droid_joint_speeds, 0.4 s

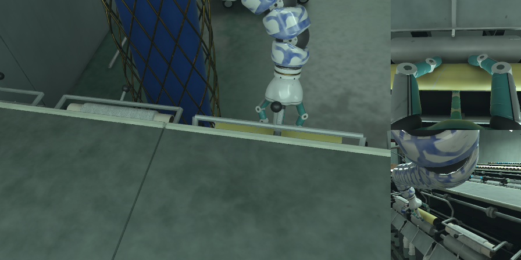R joints -38 24 -23 3 -37 -29 26, 473 535 1026, 41 -3 -91, 48 85 19, 68, tips 0 -40 146, 34 15 145, -42 24 147. Torso joints 777. Camera 1060 565 1767, -59 -25 -77, -25 96 -12

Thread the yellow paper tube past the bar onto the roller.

[0.01, 0.00, 0.00, 0.00, 0.00, 0.00, 0.00, 0.41, 0.000, -0.007, 0.001, 0.005, 0.010, 0.003, -0.008, 0.005, 0.000, 0.000]
